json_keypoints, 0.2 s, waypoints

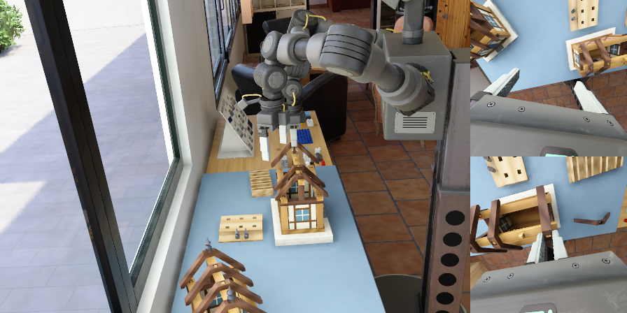R 442 34 288, 0 1 -100, 23 -97 -1, 17. L 441 400 433, 0 0 -100, -26 -97 0, 110. Base. Camera 209 1583 978, 26 -87 -42, -97 -24 -10
{"right": {"points": [442.2, 33.3, 408.3, 437.5, 51.8, 288.4, 445.8, 16.1, 288.2]}, "left": {"points": [441.4, 400.4, 553.2, 424.4, 337.2, 433.4, 458.0, 462.8, 433.0]}, "base": [0.0, 0.0, 0.000]}

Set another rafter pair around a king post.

{"right": {"points": [441.3, 32.8, 407.2, 438.5, 43.1, 287.2, 443.0, 23.6, 287.1]}, "left": {"points": [441.5, 400.3, 553.1, 424.5, 337.1, 433.3, 458.1, 462.7, 432.8]}}
